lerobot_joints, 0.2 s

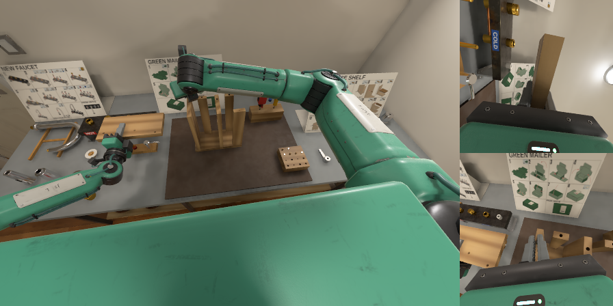R joints 79 14 -80 99 44 -79 -116, 657 81 314, 62 22 -75, 34 -94 0, 6. L joints 45 70 -84 115 -50 -55 30, 615 369 210, 100 -1 -1, 1 -1 100, 18. Torso joints 791. Base. Head -9 58. Camera 124 -8 707, 52 -8 -85, -15 -99 0
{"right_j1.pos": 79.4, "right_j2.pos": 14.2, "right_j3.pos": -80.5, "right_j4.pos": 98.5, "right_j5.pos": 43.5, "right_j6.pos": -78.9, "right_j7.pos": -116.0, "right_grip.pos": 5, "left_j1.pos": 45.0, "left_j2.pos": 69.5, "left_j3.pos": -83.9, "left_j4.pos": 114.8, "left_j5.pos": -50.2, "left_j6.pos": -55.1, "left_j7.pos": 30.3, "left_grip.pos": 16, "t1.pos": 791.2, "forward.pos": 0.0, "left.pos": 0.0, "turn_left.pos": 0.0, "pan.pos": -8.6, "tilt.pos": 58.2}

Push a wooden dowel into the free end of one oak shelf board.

{"right_j1.pos": 79.3, "right_j2.pos": 13.7, "right_j3.pos": -80.6, "right_j4.pos": 96.3, "right_j5.pos": 43.4, "right_j6.pos": -77.5, "right_j7.pos": -117.1, "right_grip.pos": 0, "left_j1.pos": 44.9, "left_j2.pos": 69.6, "left_j3.pos": -83.8, "left_j4.pos": 114.9, "left_j5.pos": -50.4, "left_j6.pos": -55.2, "left_j7.pos": 30.6, "left_grip.pos": 0, "t1.pos": 791.3, "forward.pos": 0.0, "left.pos": 0.0, "turn_left.pos": 0.0, "pan.pos": -8.6, "tilt.pos": 58.2}
